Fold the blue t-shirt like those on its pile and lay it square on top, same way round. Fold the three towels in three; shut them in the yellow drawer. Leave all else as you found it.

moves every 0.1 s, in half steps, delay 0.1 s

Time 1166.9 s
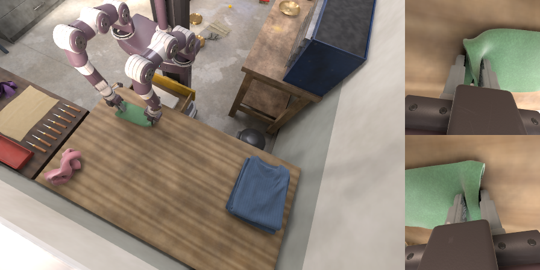C568 R389766394520597486409524535025e379642406 L439767378476597504410476537024e451642373

hold
R506504500497498490492 L496504504503500512492
R510504499491498479500 L494504506507500520500
R508504500495500484492 L498504504507500514492
R504504500498500494500
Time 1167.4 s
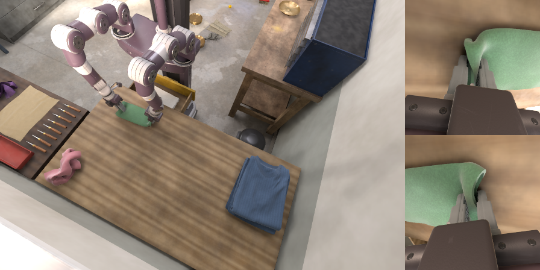C568 R390766394529594483412533533014e374643407 L438767379467594507413467536012e455643369

R502504502500500500495 L500504502500500500495
hold
R502504502500500500495
L500504502500500500500
L500504502500500500496
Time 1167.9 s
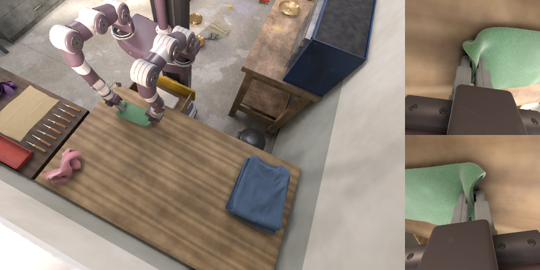C568 R390766394530594482412535533012e374644407 L438767379466594508413466536010e455644369

hold
hold
R502490504 L502494502
R502476504 L502480502
R504460508 L504464504500502500497
R505450514500502500492 L506454508
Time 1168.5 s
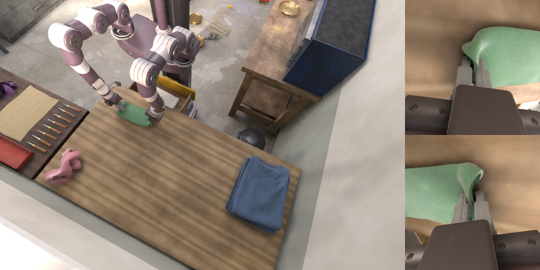C568 R390763394530594483412534533011e375638409 L438764379466594508413465536007e456639371

R511450521502504500500 L509452513500504498497
R514454527504506500497 L513456515502506496500
R518460535504506500500 L517462521502508496500
R522466541504506500500 L521466525502508496500
R520474539504506500500 L519472525502506498500
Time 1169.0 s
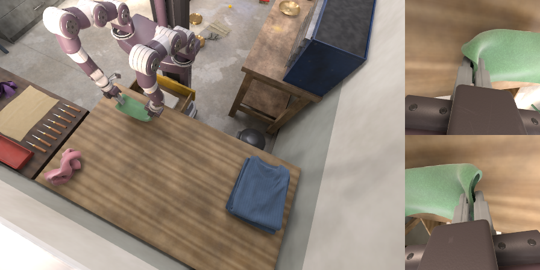C568 R394750401529594483414533538010e378626413 L441752383469594511414467540007e459627375

R516482531504504500500 L515482521502504498500
R509492519 L509492513
R502498508
hold
hold
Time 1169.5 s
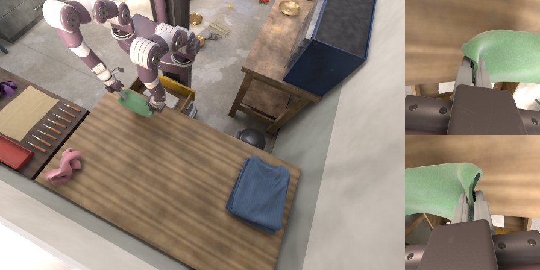C568 R397747406528595484415533541010e380624414 L443749386470595513415467541007e460625376

L504498500
hold
hold
hold
hold
B493500500
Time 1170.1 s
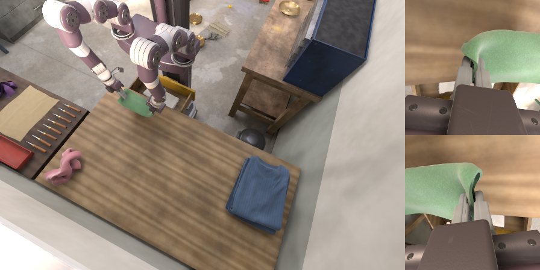C568 R397747406529595484415533541010e380624414 L443748386470594513415467541007e460625376

B479500500
B465500500
R505494512 B453500500
B446500500
B446500500
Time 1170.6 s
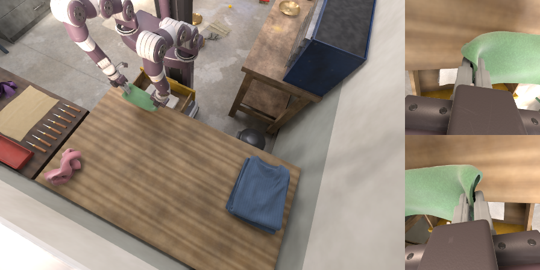C568 R404747422529595484415533541010e389623433 L451748402470594513415467541007e469624394

B449500500
B458500500
B470500500
B485500500
hold
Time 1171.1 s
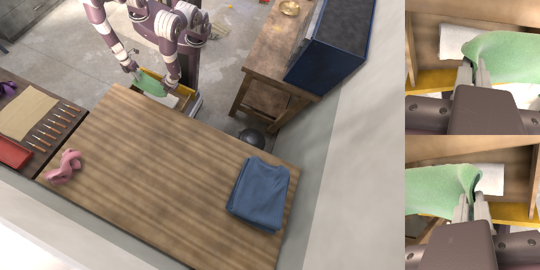C568 R415747443528595484415533541010e397624450 L461748423470594512415467542007e477625412

hold
hold
hold
hold
hold
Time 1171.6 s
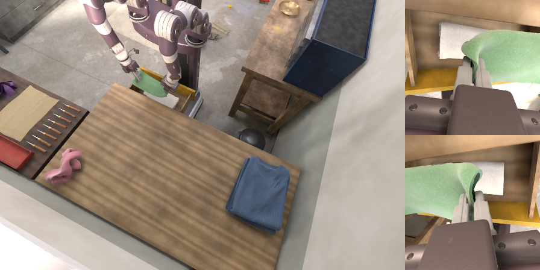C568 R414747442529595484415533541010e397624450 L461749422470594513415467541007e477625412

hold
hold
R507508514502500502500 L507508512500500498500
R514516529504500504500 L516518527500500496500
R518530537504500506500 L522530535498500492500
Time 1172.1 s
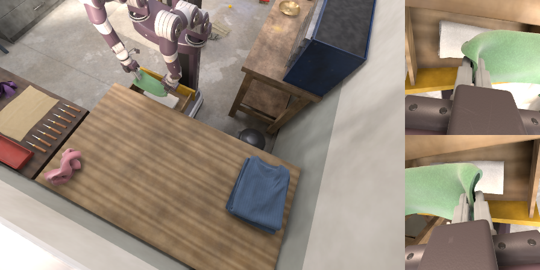C568 R415748444528595485415532541010e399625449 L462750424471595513415468541007e477627411

R520542539506498506500 L522542537497502490500
R514552533506498506500 L516552529496502492500
R509560525506500508500 L513560521496500492500
R505566516504500508500 L509566515496500492500
R503568512502500508500 L506568508496500494500
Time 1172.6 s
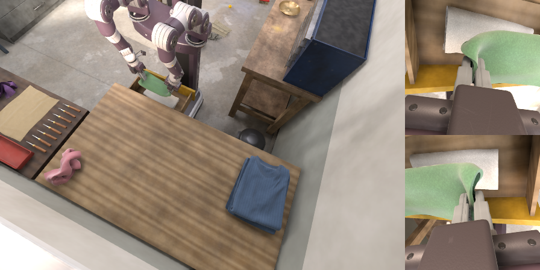C568 R420762451523597490413525542010e403642442 L466764432478597511413475542007e470643410

R502568508502500508500 L504566504496500494500
R500566506504500508500 L504564502494500492500
R500552504504500508500 L502552502494500492500
R500536504504500506500 L502536502496500494500
R500520504502500504500 L502518500
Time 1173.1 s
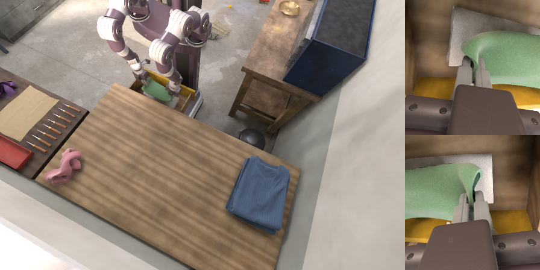C568 R420779452517598492412519543010e408657438 L466780433483598509412481543007e465658410

L502506500
hold
L502498500498500498500
hold
hold
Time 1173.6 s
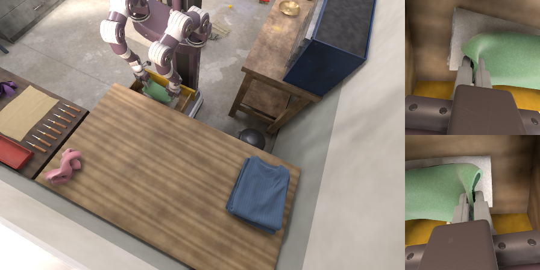C568 R420781452516598492412518543010e408658438 L467782433484598508411482543007e465659411

hold
R500506506 L500508498
R500516508502498504500 L500516498498500498500
R500526508 L500524496496500496500
R500532508502500504500 L500530496496500494500
